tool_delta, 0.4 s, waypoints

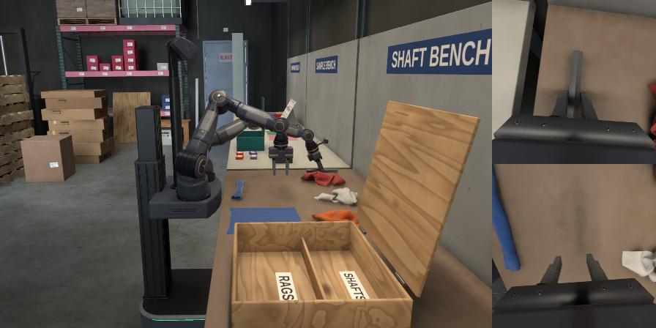R 159 462 1756, 0 100 0, 100 0 1, 48. L 435 556 2169, 41 91 0, 3 -1 -100, 23. Base. Camera 1374, 0 23 97, 100 1 0

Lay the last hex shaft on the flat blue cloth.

R494504500 L511501459499500502477
